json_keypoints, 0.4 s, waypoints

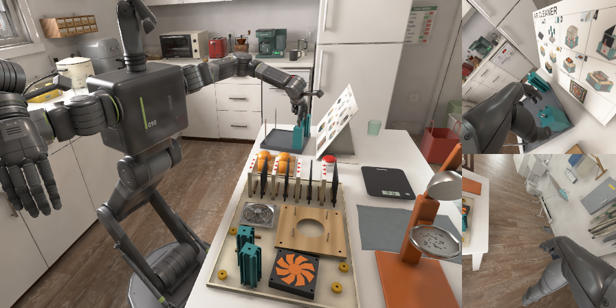R 275 -455 1160, 0 0 -100, 94 -35 0, 96, tips 15 -12 123, 21 106 124, 4 106 125, -13 107 122, -28 104 102. L 340 618 923, -3 1 -100, 17 -99 -1, 58, tips 15 -10 124, 24 -83 125, 6 -84 125, -10 -41 66, -21 -39 59. Base. Camera 818 -611 1452, -52 71 -47, 82 57 -6
{"right": {"points": [274.5, -454.7, 1280.0, 220.1, -435.1, 1159.9, 329.0, -475.1, 1160.1], "thumb": [14.9, -12.0, 123.1], "index": [21.1, 105.6, 124.2], "middle": [4.0, 106.3, 125.3], "ring": [-12.5, 106.7, 121.6], "little": [-28.1, 104.4, 102.2]}, "left": {"points": [343.3, 617.4, 1043.3, 346.8, 579.7, 922.9, 333.8, 657.1, 923.8], "thumb": [14.5, -10.1, 124.4], "index": [23.9, -83.3, 125.2], "middle": [6.1, -83.8, 125.3], "ring": [-10.0, -40.7, 66.2], "little": [-21.0, -39.4, 59.4]}, "base": [0.0, 0.0, 0.000]}

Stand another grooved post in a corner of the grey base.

{"right": {"points": [274.7, -455.1, 1279.8, 220.3, -435.3, 1159.8, 329.1, -475.4, 1159.8]}, "left": {"points": [362.6, 539.1, 1084.5, 361.3, 501.1, 964.1, 356.5, 579.3, 964.9], "thumb": [14.7, -10.0, 124.4], "index": [23.9, -83.2, 125.2], "middle": [6.1, -84.0, 124.9], "ring": [-10.0, -40.7, 66.4], "little": [-21.4, -39.4, 58.7]}, "base": [0.0, 0.2, 0.000]}
